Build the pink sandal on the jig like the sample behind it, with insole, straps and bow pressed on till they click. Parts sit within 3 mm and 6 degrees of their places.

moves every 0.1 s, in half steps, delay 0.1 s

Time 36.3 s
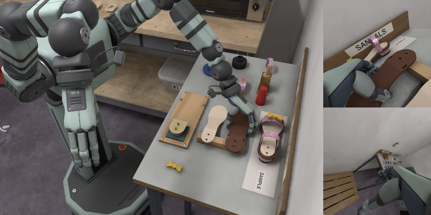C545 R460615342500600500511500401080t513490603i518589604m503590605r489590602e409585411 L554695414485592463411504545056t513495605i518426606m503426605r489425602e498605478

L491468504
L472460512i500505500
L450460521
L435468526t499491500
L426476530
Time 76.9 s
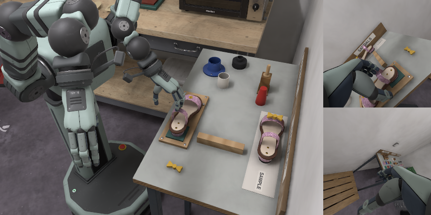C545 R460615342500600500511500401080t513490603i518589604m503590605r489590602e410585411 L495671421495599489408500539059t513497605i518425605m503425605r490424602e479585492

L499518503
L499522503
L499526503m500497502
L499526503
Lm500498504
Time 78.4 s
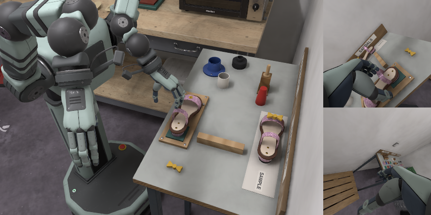C545 R460615342500600500511500401080t513490603i518589604m503590605r489590602e409585411 L495668421495599489408500539059t513497605i518425605m504425605r490424602e478584494

hold
L497492495t500501500i500498500m500498500r500499500
L498486483500502500500
L503490461498506501500
L507502438498506501500
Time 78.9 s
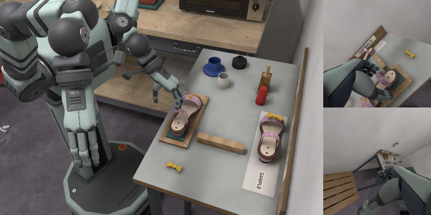C545 R459615342500600500511500401080t513490603i518589604m503590605r489590602e409585411 L495666417495599488409500541061t513497605i518424606m504423605r490423602e478585492

L509512420498508501500
L510518408496508500500
L508526409496508500500
L508534413496508502500
L507548420496508502500
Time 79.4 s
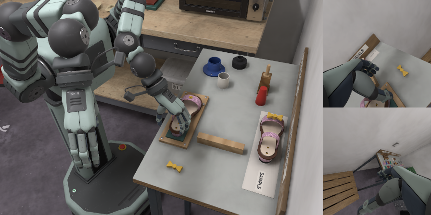C545 R460615342500600500511500401080t513490603i518589604m503590605r489590602e409585411 L498672393493599487412500547061t513497605i518424606m504423605r490423602e477594474

L508558431496508502500
L505562453
L503560470496502500500
L500550487497502499500
L501536497
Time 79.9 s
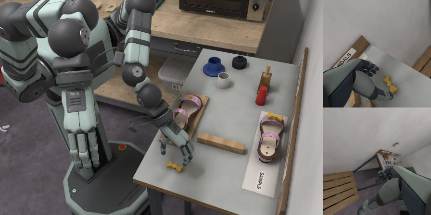C545 R460615342500600500511500401080t513490603i518589604m503590605r489590602e409585411 L499688380491599486414500551061t513497605i518424606m504423605r490423602e479607462

L501518502
hold
hold
hold
L498510505498500501500
L497522508
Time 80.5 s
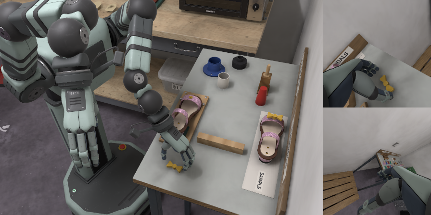C545 R459615342500600500511500401080t513490603i518589604m503590605r489590602e409585411 L499690380492599485414500551061t513497605i518424606m504423605r490423602e479608461

L497526508
L498520505
L499512503
hold
hold
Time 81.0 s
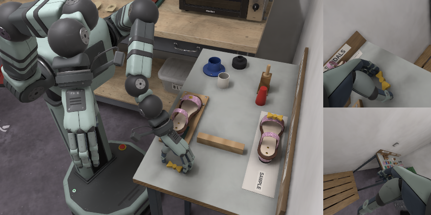C545 R460615342500600500511500401080t513490603i518589604m503590605r489590602e409585411 L499696381491598485414500551061t513497605i518424606m503424605r490423602e480610460

Li500501500m500502500r500501500
Lt500497500i500505500m500505500r500505500
Lt500493500i500508500m500509500r500508500
Lt500490500i500510500m500511500r500510500
Lt500491500i500504500m500505500r500505500
Lt500503500i500505500m500505500r500505500
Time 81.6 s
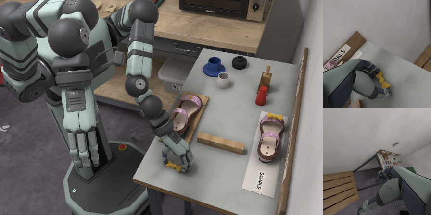C545 R460615342500600500511500401080t513490603i518589604m503590605r489590602e409585411 L499696381491598485414500551046t513491605i518432606m504432605r490433602e480610460

Lt500497500i500503500m500502500r500504500
Lt500489499i500506499m500503499
L499496503t501481497i500507499m500503499
L500478504
L501456506t501482497i499511498m500508499r500503500
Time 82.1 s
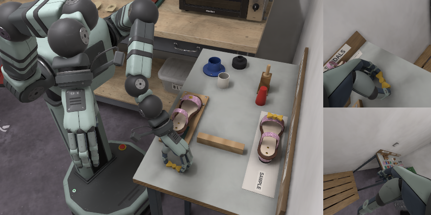C545 R460615342500600500511500401080t513490603i518589604m503590605r489590602e409585411 L499694381491598485414500551044t513489605i518433605m504432605r490437602e480609460

L504434521500498500500t501484498e505466529
L507420537
L514422555500496500500
L517432570500496500500
L521442581498496501500
